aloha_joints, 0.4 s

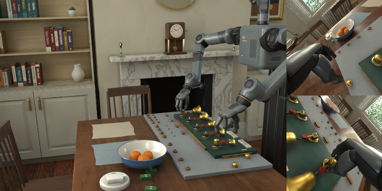R joints 60 70 -112 109 -8 -21 95, 480 -182 92, 0 -1 -100, 85 53 0, 30, tips 17 24 123, 26 70 125, 6 70 124, -13 40 62. L joints 13 103 -60 110 23 -12 79, 473 476 182, 0 0 -100, -100 -3 0, 63, tips 17 -7 124, 27 -86 125, 6 -87 125, -13 -40 67. Torso joints 763. Base. Camera 1011 1602 654, -14 -96 -24, -99 15 -3
[0.220, 1.806, -1.049, 1.923, 0.395, -0.206, 1.373, 0.65, 0.017, -0.007, 0.124, 0.027, -0.086, 0.125, 0.006, -0.087, 0.125, -0.013, -0.040, 0.067, 1.051, 1.227, -1.959, 1.896, -0.140, -0.371, 1.656, 0.31, 0.017, 0.024, 0.123, 0.026, 0.070, 0.125, 0.006, 0.070, 0.124, -0.013, 0.040, 0.062, 0.763, 0.000, 0.000, 0.000]

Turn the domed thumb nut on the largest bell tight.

[0.224, 1.810, -1.051, 1.926, 0.401, -0.207, 1.370, 0.66, 0.017, -0.007, 0.124, 0.027, -0.086, 0.125, 0.006, -0.088, 0.125, -0.013, -0.040, 0.066, 1.140, 1.146, -1.977, 1.554, -0.360, 0.430, 1.286, 0.32, 0.017, 0.023, 0.123, 0.025, 0.069, 0.125, 0.006, 0.070, 0.124, -0.013, 0.040, 0.066, 0.762, 0.000, 0.000, 0.000]
